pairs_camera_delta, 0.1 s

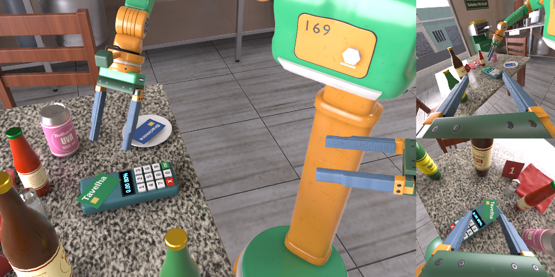R -192 2 771, -22 96 15, -92 -25 30, 64. L 179 28 576, -92 -8 39, 38 -50 78, 80. Camera 1402, -1 -75 -66

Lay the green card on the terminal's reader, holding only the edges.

R: position x=+5 y=-8 z=-1 rotation rx=+0.1 ry=+0.3 rz=-0.4 | L: position x=+0 y=+0 z=+0 rotation rx=+0.0 ry=+0.0 rz=-0.1
